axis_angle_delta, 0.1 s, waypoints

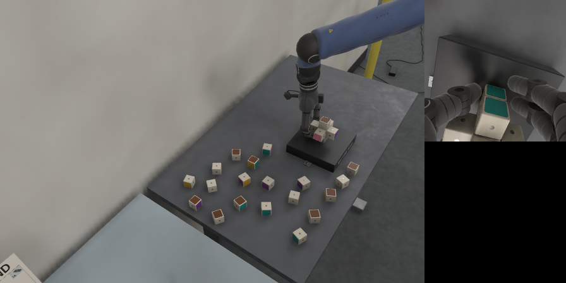R 794 -310 77, -10 -6 -99, 45 -89 1, 36, tips 0 -29 177, 15 25 177, -15 32 179. Base. Camera 199 557 1013, 59 -41 -70, -64 -77 -8

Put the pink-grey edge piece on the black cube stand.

position: 1.3 0.1 6.4; rotation: -0.01 -0.12 -0.99 13.5; gripper: 3.7; thumb: 0.0 -0.1 0.0; index: 0.0 0.3 0.0; middle: 0.0 -0.3 -0.1
base: 0.0 0.0 0.0
